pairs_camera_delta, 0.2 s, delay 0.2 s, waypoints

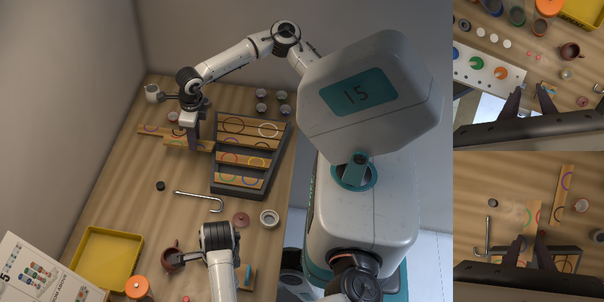R -103 -31 1397, 0 62 78, 18 -77 61, 35. L -16 330 1047, 0 63 78, -34 -73 59, 41. Base. Camera 1159, -1 -63 -78

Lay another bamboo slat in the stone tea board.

R: position x=+90 y=+31 z=-26 rotation rx=-0.1 ry=+0.0 rz=-0.5 grip=-10 | L: position x=+0 y=+0 z=+0 rotation rx=+0.0 ry=+0.4 rz=-0.2 | base forward=+0 left=+0 turn_left=+0.1
